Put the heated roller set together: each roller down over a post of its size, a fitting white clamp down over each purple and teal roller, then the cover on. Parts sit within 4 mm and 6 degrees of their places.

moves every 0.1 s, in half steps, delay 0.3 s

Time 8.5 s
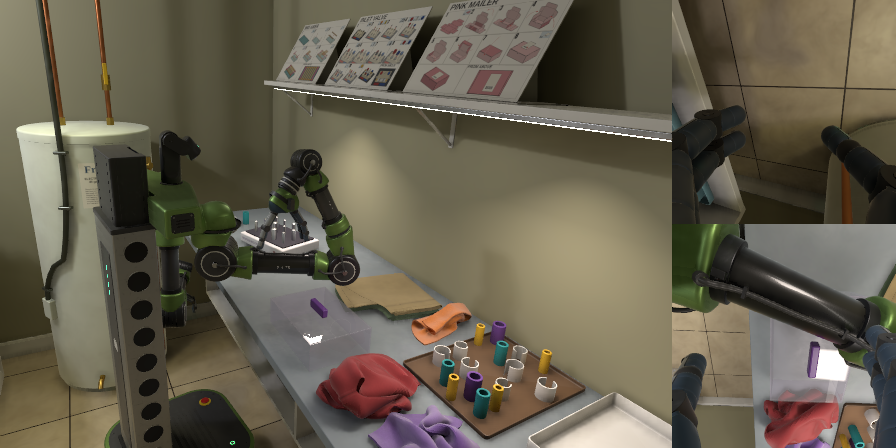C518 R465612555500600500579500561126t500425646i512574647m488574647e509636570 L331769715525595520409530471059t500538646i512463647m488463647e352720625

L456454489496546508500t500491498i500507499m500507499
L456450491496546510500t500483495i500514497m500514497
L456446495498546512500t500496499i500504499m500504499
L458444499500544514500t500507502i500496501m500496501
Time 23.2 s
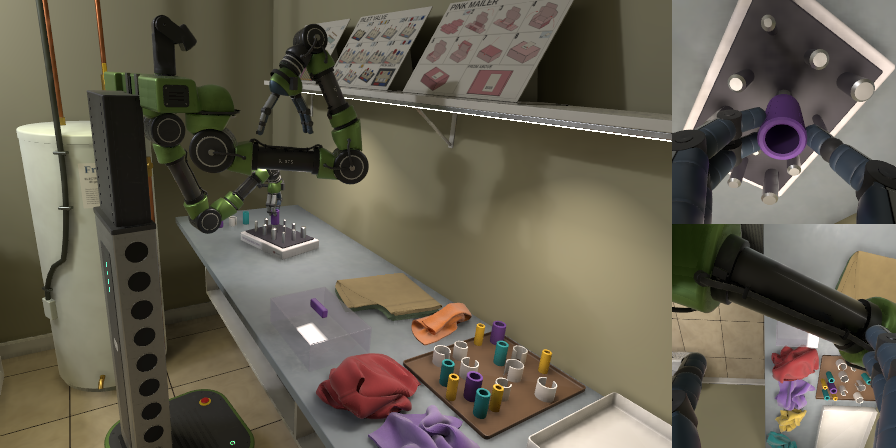C518 R465532555500600500579500561126t500425646i512574647m488574647e509556569 L436645728500600500528500596030t500524645i512477647m488477646e375636665

L498524500
L498512500
hold
hold
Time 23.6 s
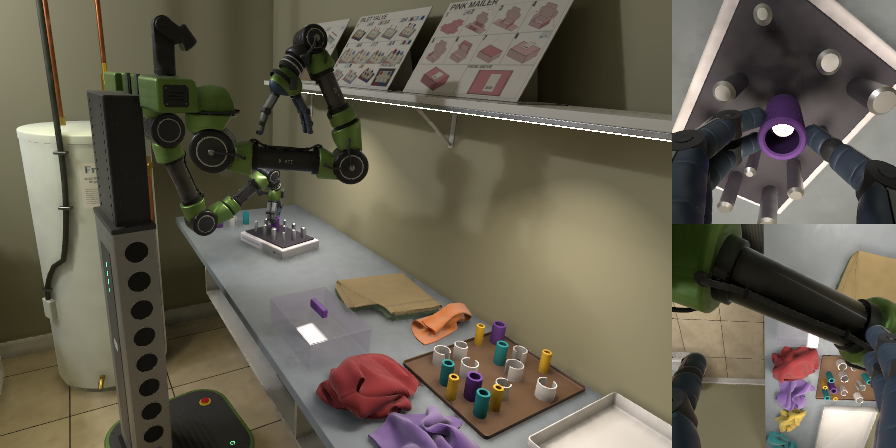C518 R465532555500600500579500561126t500425646i512574647m488574647e509556569 L436653728500600500528500596030t500524645i512477647m488477646e372637663

hold
Lt500495499i500505499m500505499
L496494500t500499500i500501500m500501500
L496480500t500501500i500498500m500498500
L496462502t500502500i500497500m500497500
L490440510500498500500t500503500i500496500m500496500
L479432527500494500500t500500499i500501500m500501500
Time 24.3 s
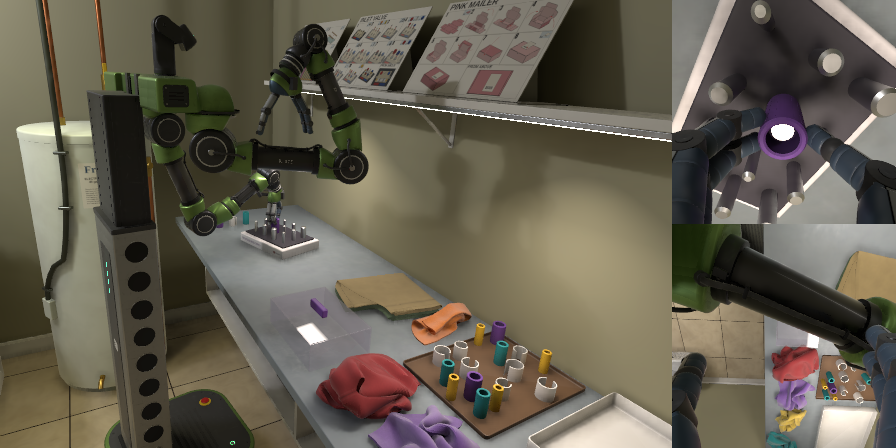C518 R465532555500600500579500561126t500425646i512574647m488574647e509557569 L436654728500600500528500596031t500525645i512477647m488477647e372637662

L458454555500488500500t500500499i500499500m500499500
L436486582500482500500t500500501
L423512600500476500500t500501501
L417522606500474500500
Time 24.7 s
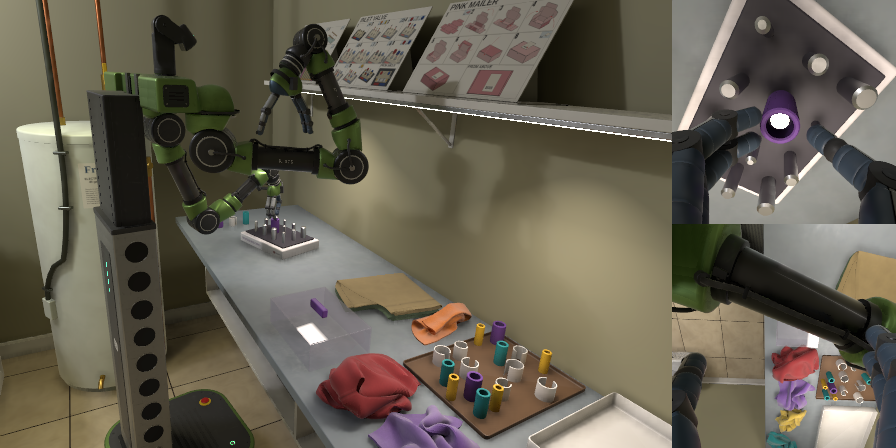C518 R465532554500600500579500561126t500425646i512574647m488574647e509556569 L435646730500600500527500596037t500528645i512474647m488473647e374636665

L417524608500474500500
L417526606500476502500
L419526606502476502500
L419526606502476502500
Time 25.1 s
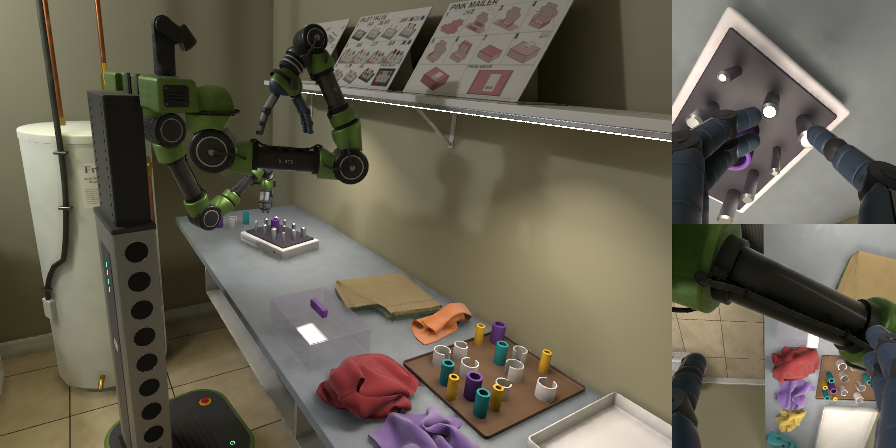C518 R465532555500600500579500561126t500425646i512574647m488574647e509556569 L423645745500600500515500599037t500528645i512473647m488473647e373635672

L419528606502476500500
L419530604502478500500
L421532602502480500500
L427530596502482500500
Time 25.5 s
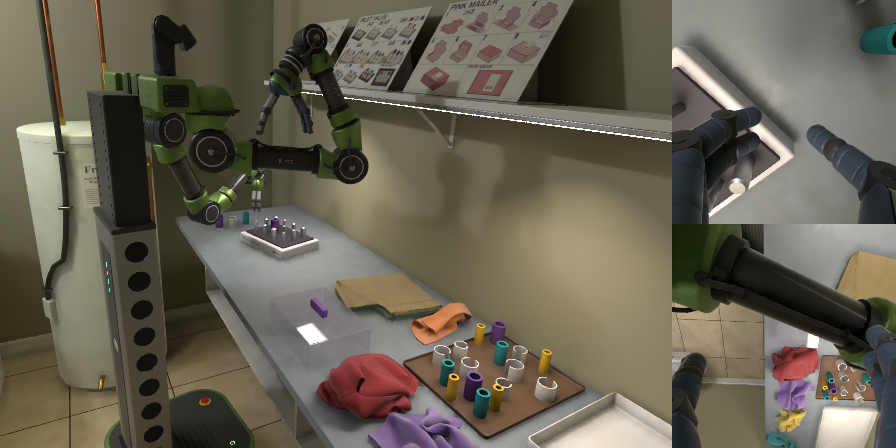C518 R465532555500600500579500561126t500425646i512574647m488574647e509556569 L410650764500600499500501600037t500528645i512473647m488473647e370632680

L440524578502486500500
L458518555502490500500
L477510529
hold
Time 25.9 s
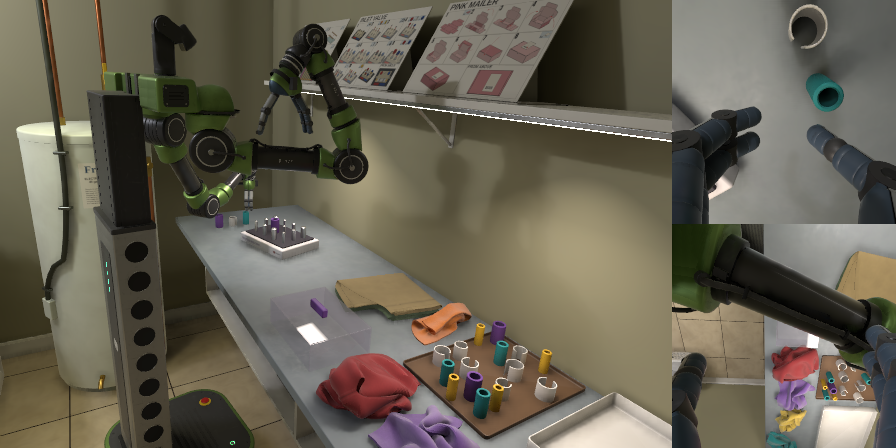C518 R465532555500600500579500561126t500425646i512574647m488574647e509556569 L396656782500600499488501599037t500528645i512473647m488473647e367628689

hold
L498498498
hold
hold
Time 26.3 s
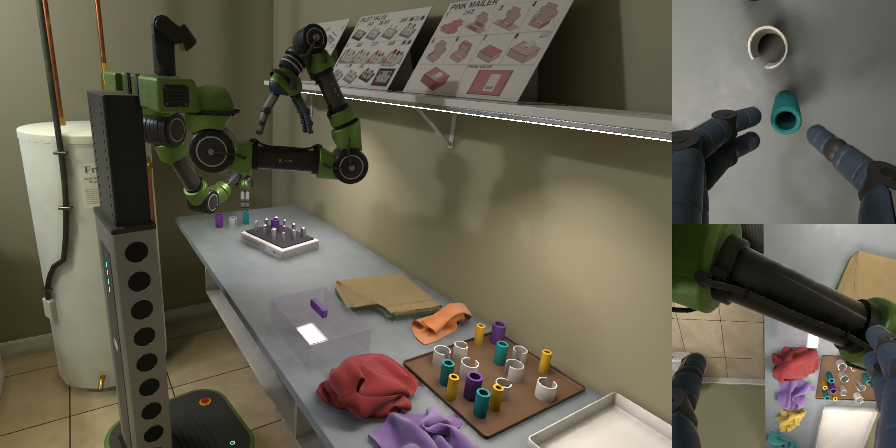C518 R465532555500600500579500561126t500425646i512574647m488574647e509556569 L390658789500600499483501599037t500528645i512473647m488473647e366626693

hold
L500498498
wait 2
L500512500
L502528504
L502540504
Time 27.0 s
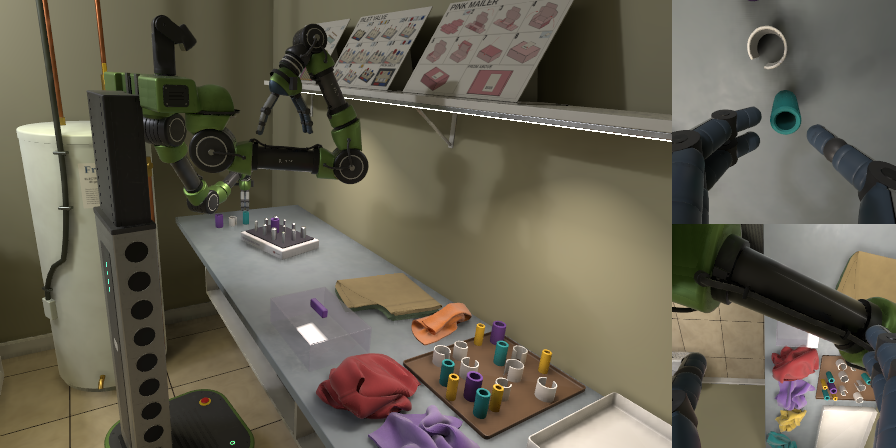C518 R465532555500600500579500561126t500425646i512574647m488574647e509556569 L390658789500600500483500599037t500528645i512473647m488473647e366626693

L500540502
L498532498
L498518498t500496500i500505500m500505500
L498508498t500495500i500506500
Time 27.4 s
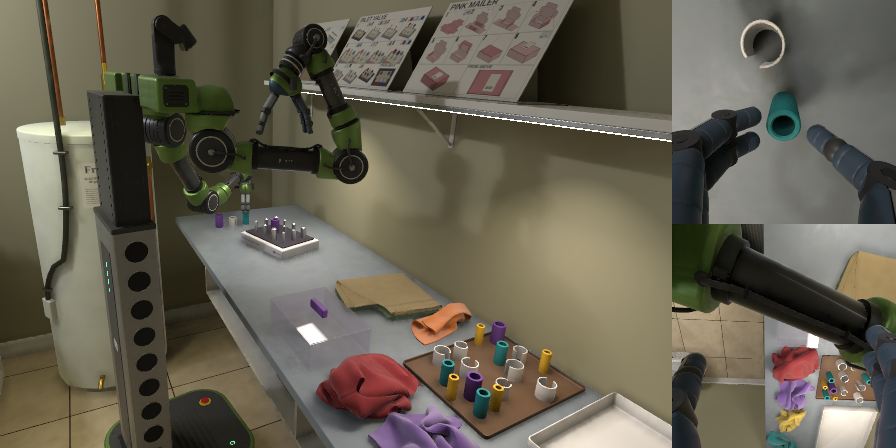C518 R465532555500600500579500561126t500425646i512574647m488574647e509556569 L391663790500600500484500599037t500528645i512473647m488473647e366626693

Lt500495500m500505500
L500502498t500495500i500505500m500505500
Lt500499500i500502500m500502500
Lt500495499i500505499m500504499
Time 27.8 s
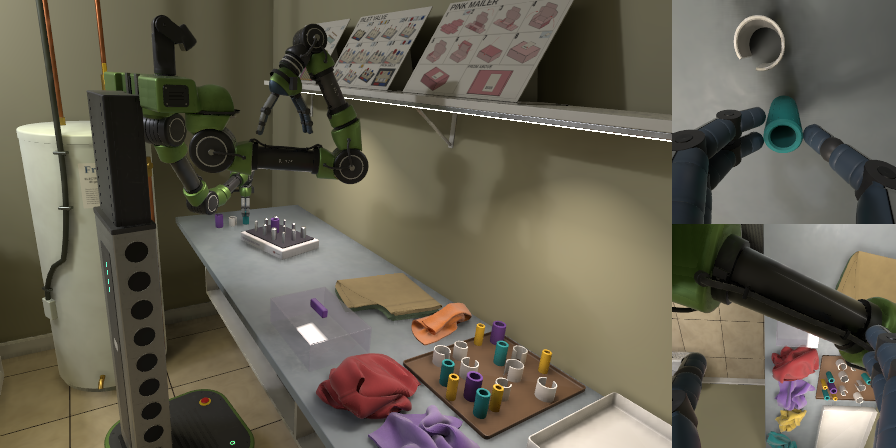C518 R465532555500600500579500561126t500425646i512574647m488574647e509556569 L391666790500600500483500599030t500524645i512478647m488477647e366627692

Lt500491496i500508497m500507497
Lt500492497i500506498m500506498
L498496500t500492498i500507498m500506499
L498480498t500492498m500506499
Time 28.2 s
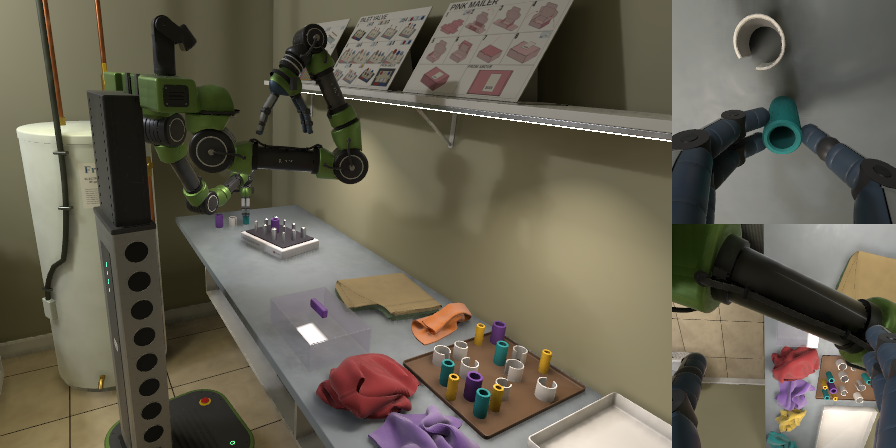C518 R465532555500600500579500561126t500425646i512574647m488574647e509556569 L391667790500600500483500599024t500521645i512480647m488480646e366627692

L500458496
L504422490i500508498m500507498
L511396482
L523380465500504500500
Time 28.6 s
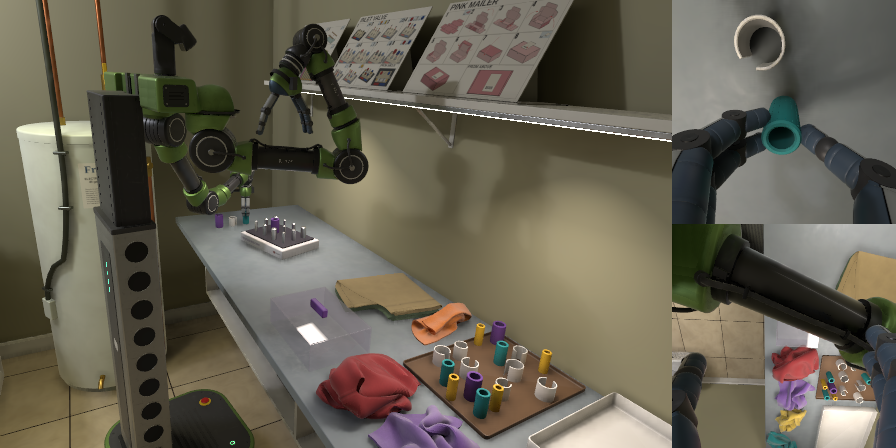C518 R465532555500600500579500561126t500425646i512574647m488574647e509556569 L391665790500600500484500599022t500520645i512481647m488481647e366627692

L534384445500510500500t500491497i500509497m500508497
L548406421498516500500t500490497
L559430402498522500500
L569456390498524500500
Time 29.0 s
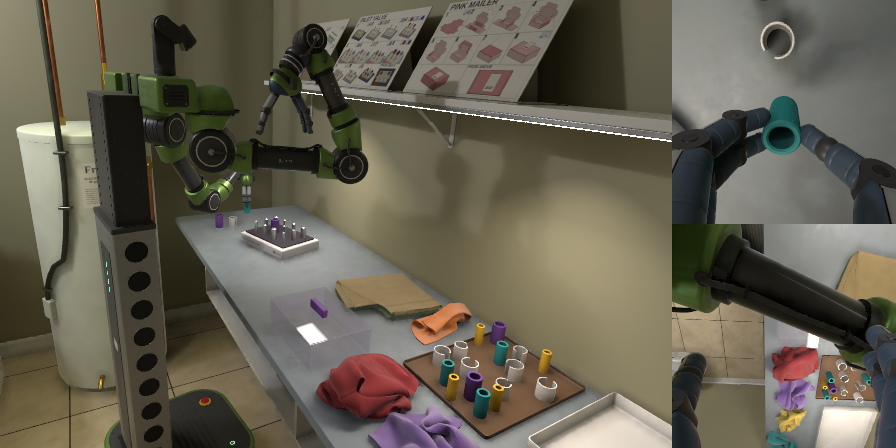C518 R465532555500600500579500561126t500425646i512574647m488574647e509556569 L394648786500600501485499599022t500520645i512481647m488481647e367625694

L575474384498524500500
L577488382498522500500
L577494382498522500500
L575500384498520500500
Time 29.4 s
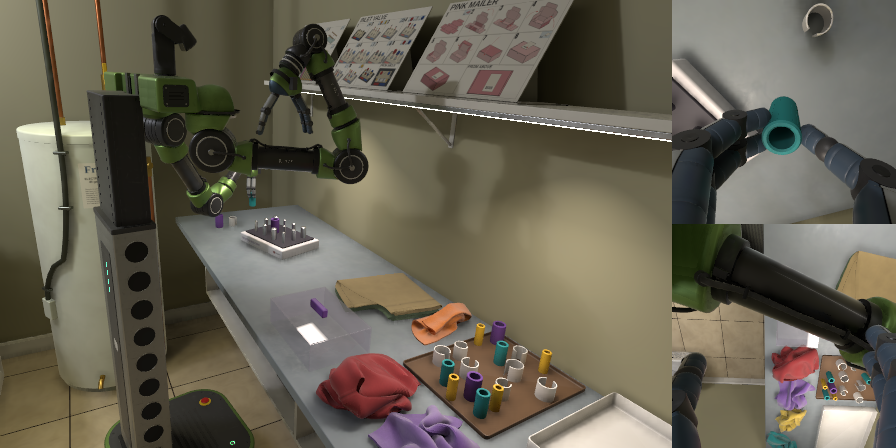C518 R465532555500600500579500561126t500425646i512574647m488574647e509556569 L404637770500600501497499600022t500520645i512481647m488481646e371627689

L571504388498518500500
L557504408498514500500
L540504433
L521502463498504500500
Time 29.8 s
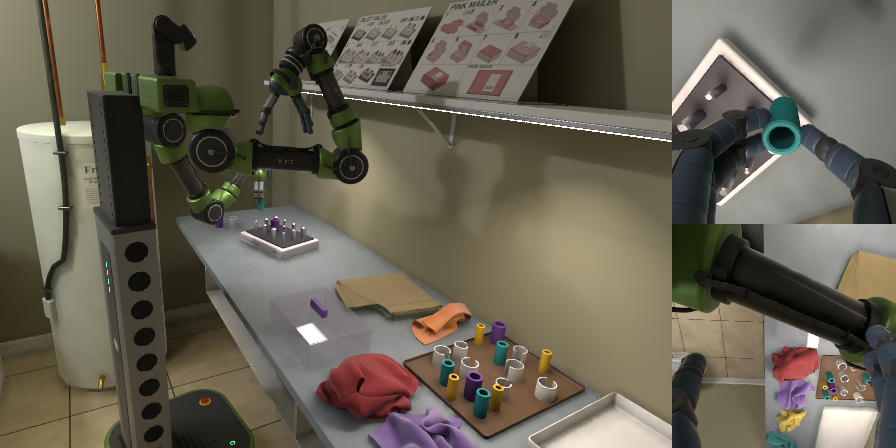C518 R465532555500600500579500561126t500425646i512574647m488574647e509556570 L418636750500600500509500600022t500520645i512481647m488481646e374632679

hold
hold
hold
hold
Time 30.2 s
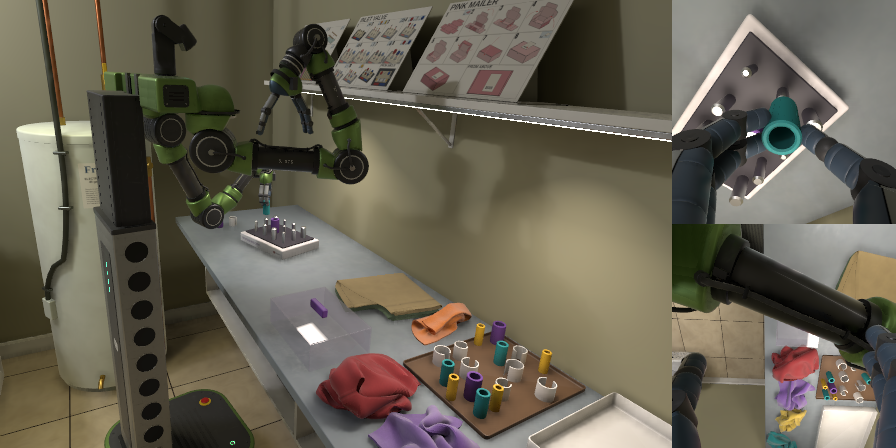C518 R465532554500600500579500561126t500425646i512574647m488574647e509556570 L425636739499600500514500599022t500520645i512481647m488481646e376634672

L496514498500502498500
L496526498
L494538498
L496540500
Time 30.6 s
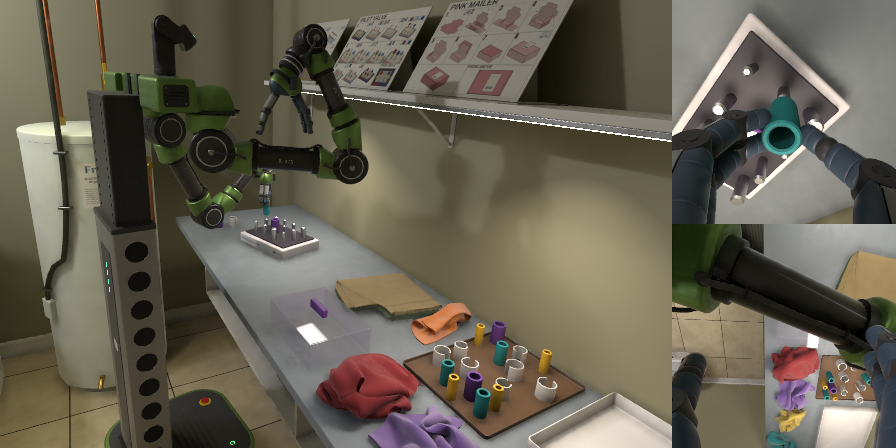C518 R465532555500600500579500561126t500425646i512574647m488574647e509556569 L425636739500600500514500599022t500520645i512481647m488481646e376633672

L498546500
L500552500
L500554500502500500500
L498548500
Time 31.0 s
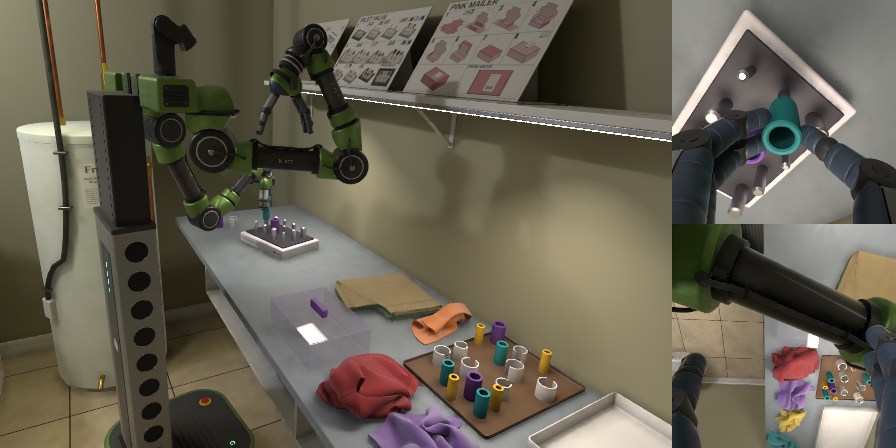C518 R465532555500600500579500561126t500425646i512574647m488574647e509556569 L425643739500600500515500599022t500520645i512481647m488481646e373635670

L498536500
L498524500
L498512500
hold
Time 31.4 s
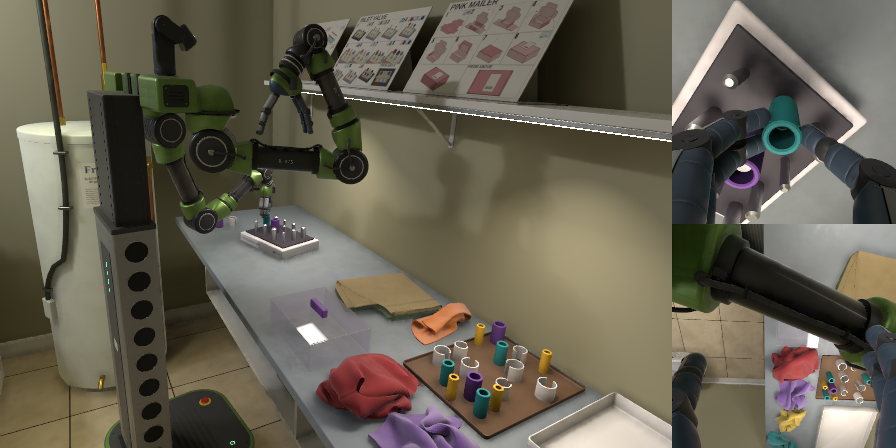C518 R465532555500600500579500561126t500425646i512574647m488574647e509556569 L425652739500600500515500599022t500520645i512481647m488481646e370637666

hold
Lt500492498i500507498m500506499
L498496500t500497499i500502499m500502499
L498482500t500501500i500499500m500499500
L494466500t500502500i500498500m500498500
L480444509t500503500i500497500m500497500
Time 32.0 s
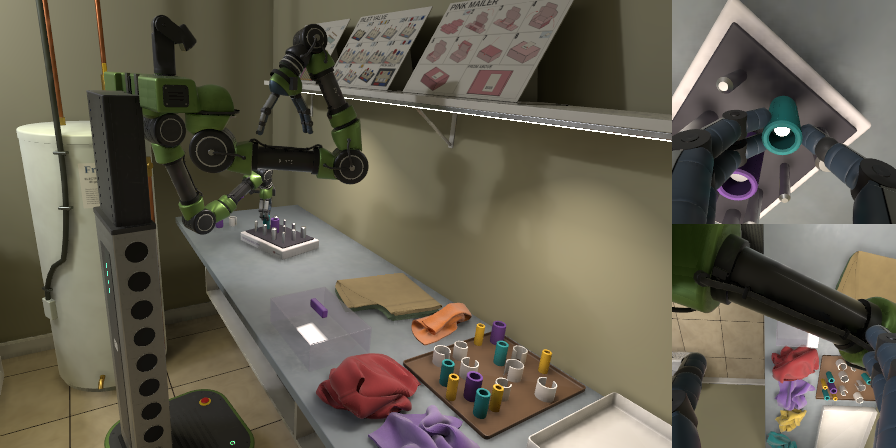C518 R465532555500600500579500561126t500425646i512574647m488574647e509557570 L425654739500600500515500599022t500520645i512481646m488481646e369637665

L461432519500498500500t500500499i500500499m500500499
L431444536500486500500t500504500i500495500m500496500
L409472547500474500500t500508500i500491500m500491500
L394502555498468500500t500508501
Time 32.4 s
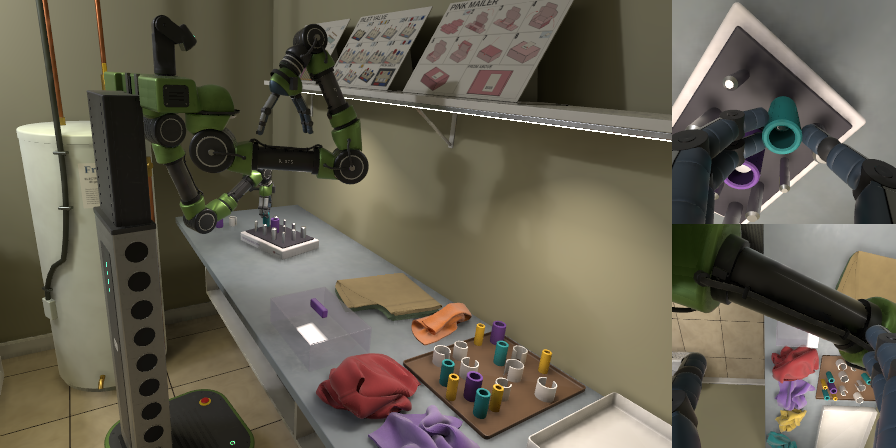C518 R465532555500600500579500561126t500425646i512574647m488574647e509557569 L424649740500600500515500599027t500523645i512479647m488479646e370637667

L390518557500468500500
L388528559500468500500
L388532557500470500500t500501500
L388534557500470502500t500501500
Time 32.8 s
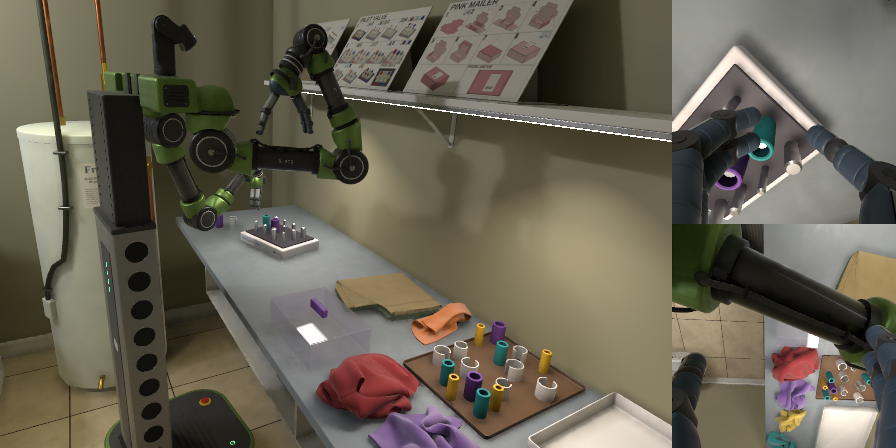C518 R465532555500600500579500561126t500425646i512574647m488574647e509556569 L411643747500600500504500600040t500529645i512472646m488472646e368636671

L390534557500472502500
L390534557500472502500
L390536557502476500500
L394536555502478500500
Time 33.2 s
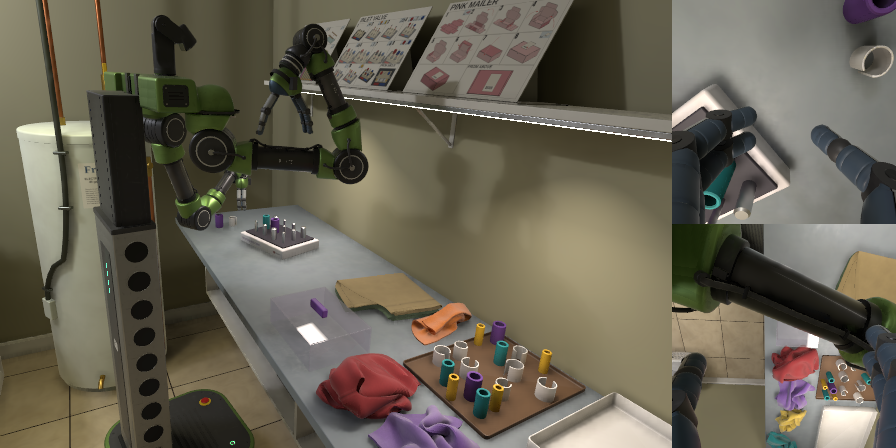C518 R465532555500600500579500561126t500425646i512574647m488574647e509556569 L392648757501600500485501599045t500531646i512470646m488469646e362637672

L399534551502482500500
L419526540500484502500
L441518528
L468508515502494502500
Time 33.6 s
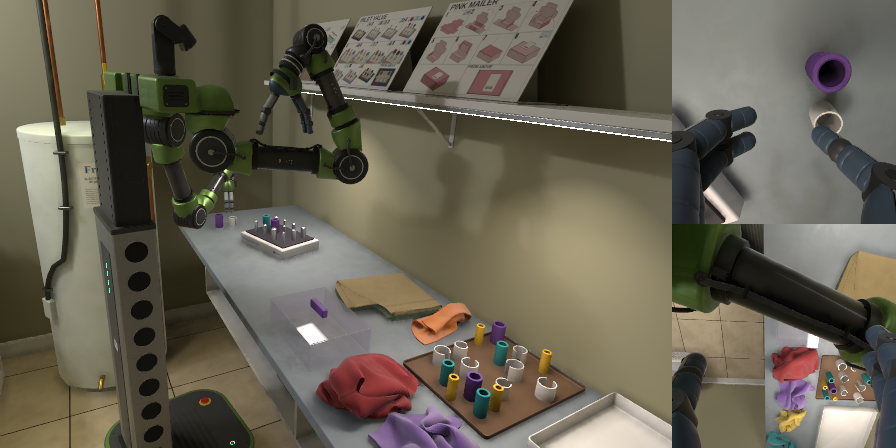C518 R465532555500600500579500561126t500425646i512574647m488574647e509557569 L373655767501600500470501596045t500532646i512470646m488469646e357636675

hold
hold
hold
hold
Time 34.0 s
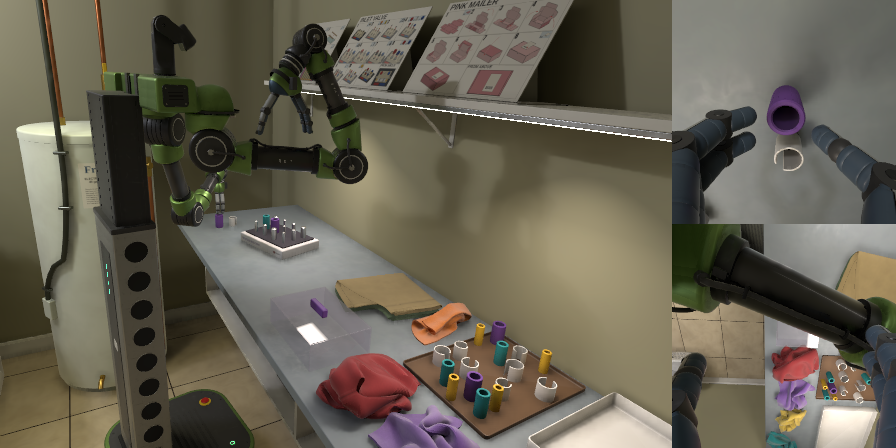C518 R465532555500600500579500561126t500425646i512574647m488574647e509557569 L361659773500600499464501593045t500532646i512470646m488469646e354636678

L500512498
L500526500
L500538498
L498540500
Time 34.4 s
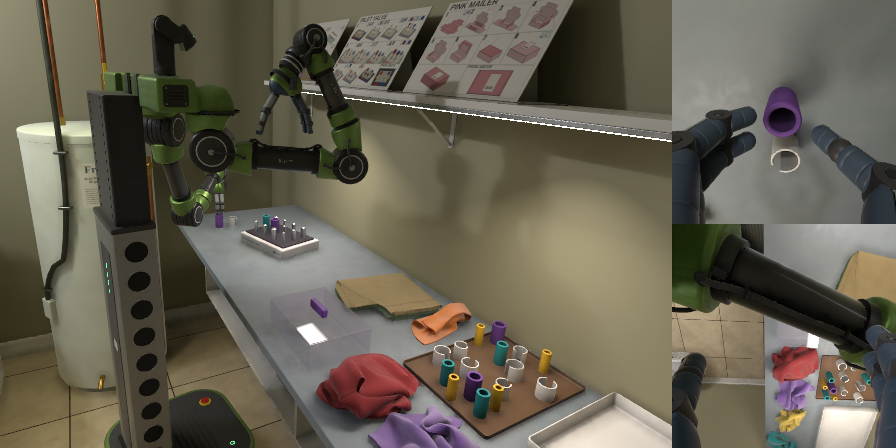C518 R465532555500600500579500561126t500425646i512574647m488574647e509557570 L361659773500600500463500593045t500532646i512470646m488469646e354636678

L498530498
L498518498t500496500i500504500m500504500
L500508498t500495500i500505500
L500504498t500495500i500505500m500504500
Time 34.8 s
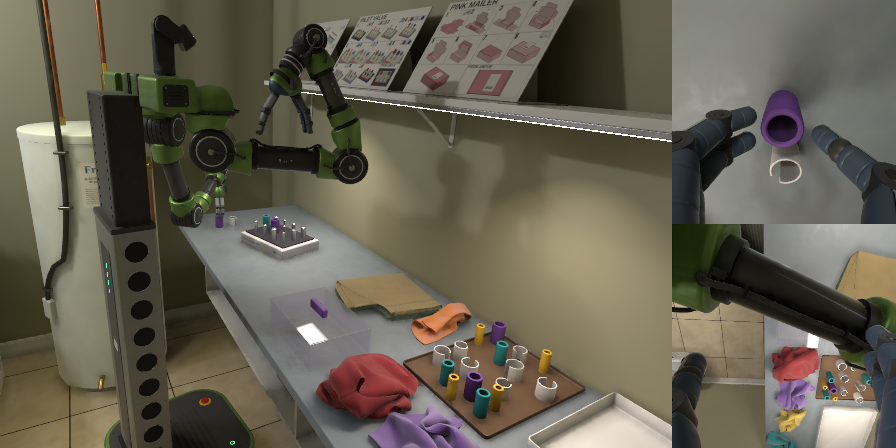C518 R465532555500600500579500561126t500425646i512574647m488574647e509557570 L361664773500600500463500593045t500532646i512470646m488469646e354636676

Lt500495500i500505500m500504500
L498500498t500496500i500504500m500504500
Lt500497500i500503500m500504500
Lt500496499m500501500
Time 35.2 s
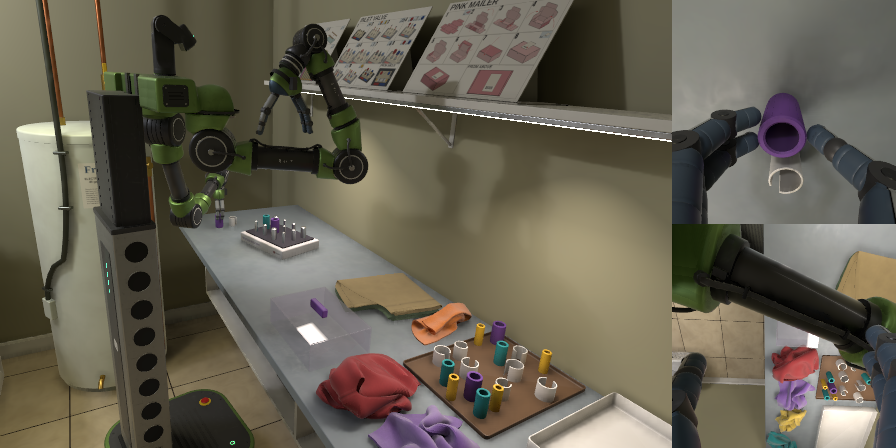C518 R465532555500600500579500561126t500425646i512574647m488574647e509557570 L361667773500600500463500593037t500527646i512474646m488473646e354637675

Lt500492497i500505498m500504499
L498496500t500490496i500507497m500506498
L500484498t500491497
L502464498t500491498i500509498m500508498
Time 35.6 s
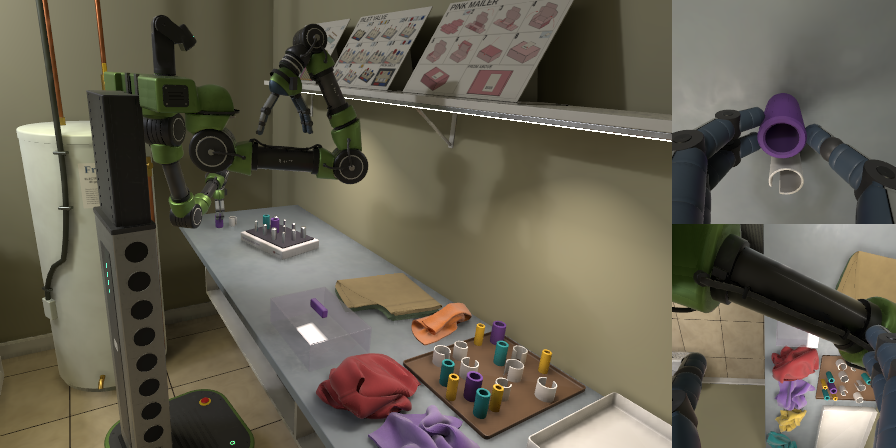C518 R465532555500600500579500561126t500425646i512574647m488574647e509557570 L361667773500600500463500593032t500525646i512476647m488476646e354637675

L508434496
L518410493
L536394487
L555394480498504500500t500490497i500509498m500508498
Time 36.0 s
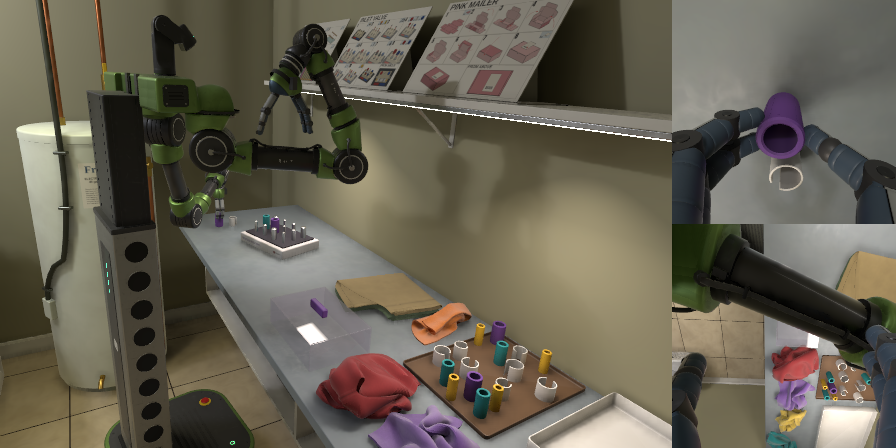C518 R465532555500600500579500561126t500425646i512574647m488574647e509557570 L361665773500600500463500593030t500523645i512476646m488476646e354636676

L577408474498508500500t500489497
L593424469498514500500
L607446463500516498500
L613462461500516498500
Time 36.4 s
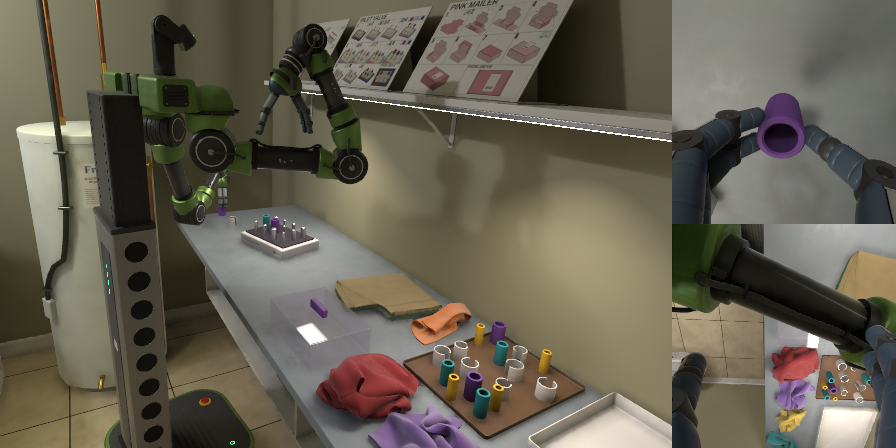C518 R465532555500600500579500561126t500425646i512574647m488574647e509557570 L367648771500600500464500593029t500523645i512477646m488476646e357634680

L617476459500516498500t500491497
L619484458498516500500
L621490458498516500500
L621492458500514500500
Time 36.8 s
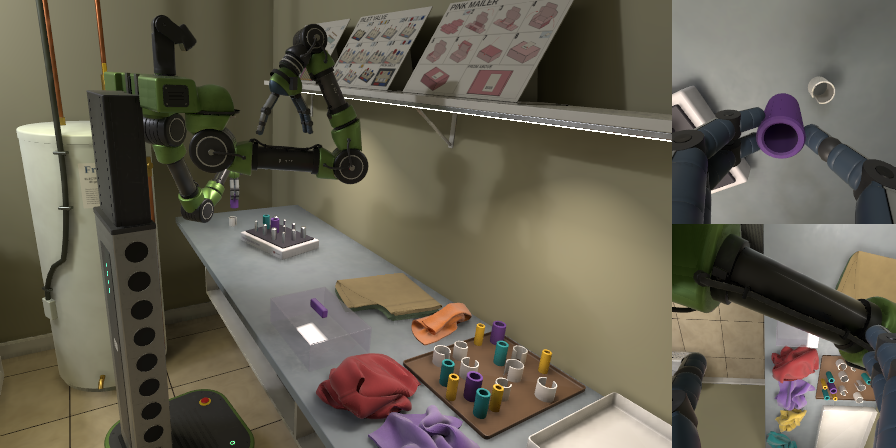C518 R465532555500600500579500561126t500425646i512574647m488574647e509557570 L384638766500600500472500596029t500523645i512476646m488476646e364632683

L621494458500514498500
L619496458500512498500
L615500461500512498500
L609502463500510500500
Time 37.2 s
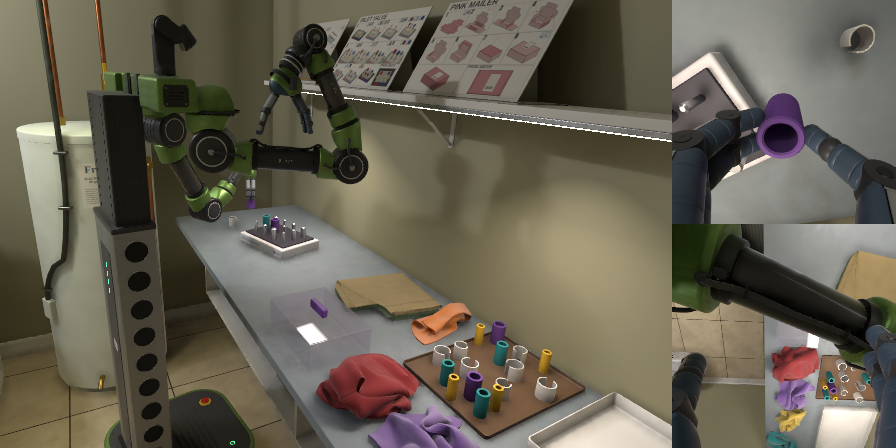C518 R465532555500600500579500561126t500425646i512574647m488574647e509556570 L405636759500600500481500598029t500523645i512477646m488476646e372631682

L587504469500508500500
L561504478
L532500489500502498500
L512500496
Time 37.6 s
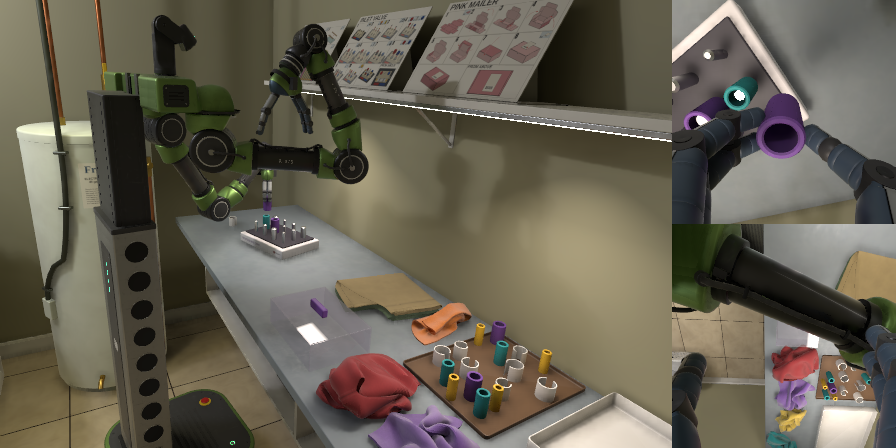C518 R465532555500600500579500561126t500425646i512574647m488574647e509556569 L426636752500600500488500599029t500523645i512477646m488476646e381628681

hold
hold
hold
L498512498500502500500
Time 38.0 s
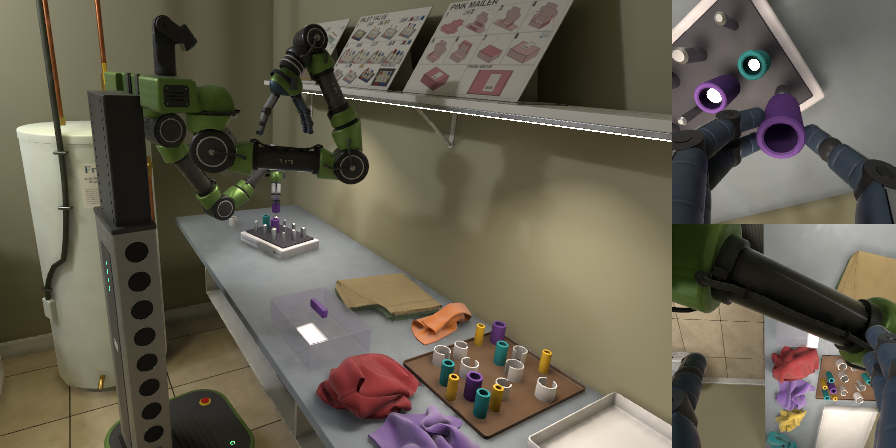C518 R465532555500600500579500561126t500425646i512574647m488574647e509556569 L434636750500600500490500599029t500523645i512477646m488476646e385627680

L498526498
L496538498
L496540500
L496544500
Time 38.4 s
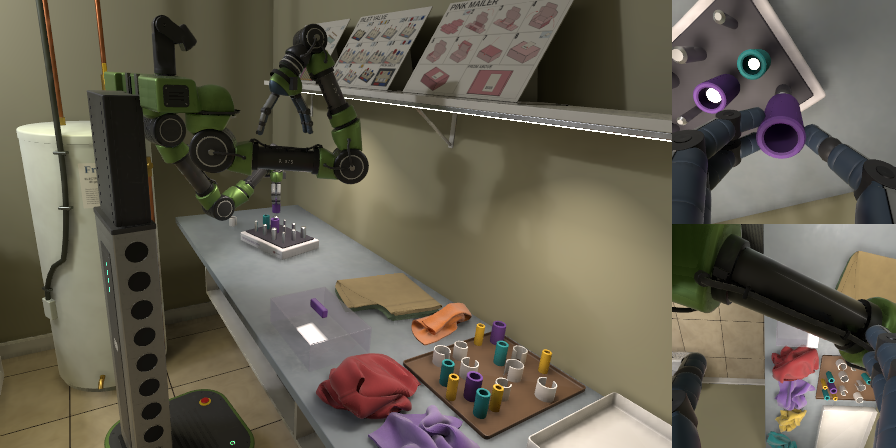C518 R465532555500600500579500561126t500425646i512574647m488574647e509556569 L434637750500600500490500600029t500523645i512477646m488476646e385627680

L498550500
L498554500
L498550500
L498538500
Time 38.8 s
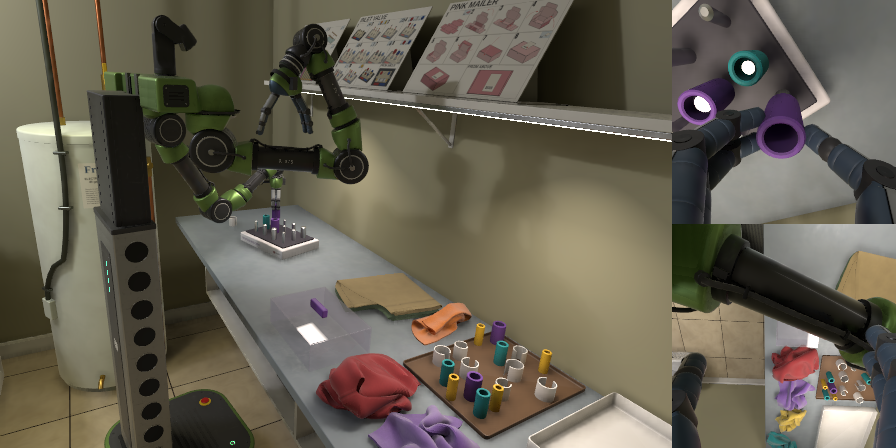C518 R465532555500600500579500561126t500425646i512574647m488574647e509556569 L434645750500600500491500600029t500523645i512477646m488476646e383629678

L498524500
L498510500
hold
hold
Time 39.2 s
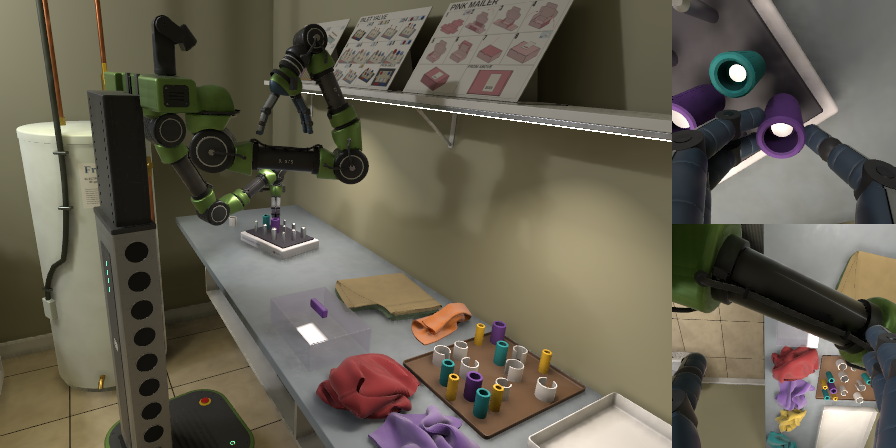C518 R465532555500600500579500561126t500425646i512574647m488574647e509556569 L434653750500600500491500600029t500523645i512477646m488476646e380631675

Lt500493498i500507498m500506498
L498496500t500498499i500502499m500502499
L498482500t500501500i500499500m500499500
L500466496t500502500i500498500m500498500
L507442482t500503500i500497500m500497500
L521430461t500499500i500501500m500501500
